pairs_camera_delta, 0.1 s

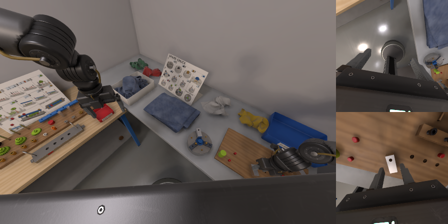R 505 315 621, 0 60 80, 99 9 -7, 43. L -259 0 489, 0 60 80, 96 -22 16, 110. Base. Camera 761, 0 -60 -80

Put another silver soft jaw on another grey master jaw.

R: position x=+0 y=+0 z=+1 rotation rx=+0.0 ry=+0.2 rz=+0.3 | L: position x=+0 y=+0 z=+0 | base forward=+0 left=+0 turn_left=+0.0
